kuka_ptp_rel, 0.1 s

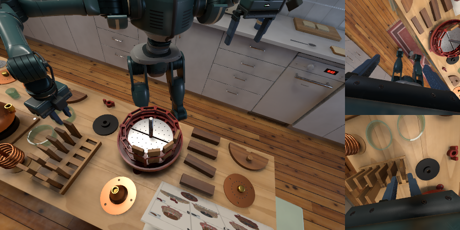R joints 113 89 -119 108 -92 85 -29, 362 -465 156, 0 -1 -100, -74 68 -1, 27. L joints 134 40 -103 104 -54 97 -117, 385 157 406, 0 0 -100, 0 -100 0, 110. Torso joints 420. Base. Camera 784 -262 653, -53 28 -80, 33 94 11

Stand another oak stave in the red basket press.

R: PTP_REL {A1 -0.01, A2 0.13, A3 0.03, A4 -0.03, A5 -0.04, A6 0.03, A7 -0.14}
